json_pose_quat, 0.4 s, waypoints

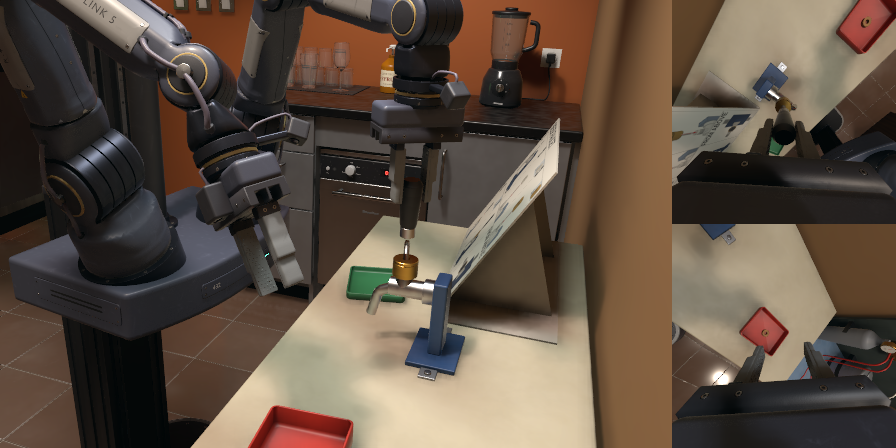R 444 -316 206, 53 -15 -84, 73 -42 54, 56. L 494 -59 238, 0 0 -100, -74 -67 0, 30. Base. Camera 753 -802 491, -42 83 -36, 89 46 3
{"right": {"position": [0.444, -0.316, 0.206], "rotation": [0.209, 0.819, 0.498, 0.195], "gripper": 0.056}, "left": {"position": [0.494, -0.059, 0.238], "rotation": [0.001, 0.915, -0.404, -0.002], "gripper": 0.030}, "base": [0.000, 0.000, 0.000]}

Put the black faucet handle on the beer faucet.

{"right": {"rotation": [0.209, 0.819, 0.498, 0.194]}, "left": {"position": [0.494, -0.057, 0.238], "rotation": [0.001, 0.915, -0.405, -0.001], "gripper": 0.022}}
